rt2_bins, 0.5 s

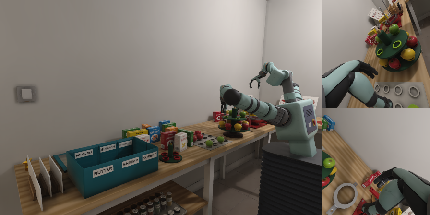R 454 -299 413, 0 0 -100, 100 0 0, 51, tips 12 7 104, 18 71 105, 4 71 105. L 463 175 231, 0 0 -100, -66 75 -1, 63, tips 12 -2 105, 18 -77 106, 3 -77 105. Base. Camera -306 1463 479, 75 -64 -15, -65 -76 1

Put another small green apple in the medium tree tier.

0 128 128 128 128 128 128 92 128 128 128 128 128 128 128 128 128 119 156 43 127 127 94 57 128 128 128 128 128 128 128 128 128 128 128 128
